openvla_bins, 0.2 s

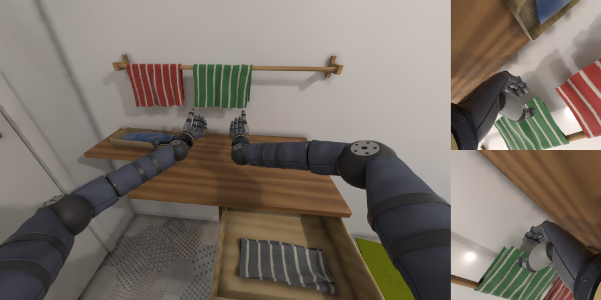R 73 -139 704, 2 -95 31, 1 31 95, 36, tips 15 21 124, 21 73 125, 4 72 125, -12 73 122, -27 75 109. L -133 -151 725, 15 -94 29, -12 -31 -94, 35, tips 15 -21 124, 21 -72 125, 4 -72 125, -12 -73 122, -27 -75 110. Base. Head 0 33. Camera 1217, 0 -84 -54

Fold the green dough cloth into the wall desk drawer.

129 124 135 141 128 128 95 128 128 128 128 128 128 128 128 128 128 128 128 128 128 128 129 124 135 141 129 126 94 128 128 128 128 128 128 128 128 128 128 128 128 128 128 128 128 128 128 128 128
